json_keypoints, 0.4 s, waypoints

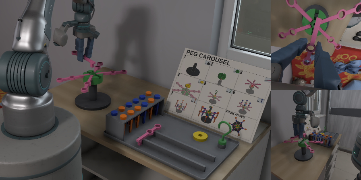R 599 179 211, 1 8 -100, -96 29 1, 28. Base. Camera -744 -704 835, 82 37 -44, 43 -90 3
{"arm": {"points": [597.7, 169.3, 331.0, 622.0, 172.2, 211.2, 576.6, 186.1, 211.7]}, "base": [0.0, 0.0, 0.000]}

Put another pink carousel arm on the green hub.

{"arm": {"points": [610.7, 199.4, 303.1, 631.4, 206.5, 183.5, 593.6, 215.7, 183.9]}}
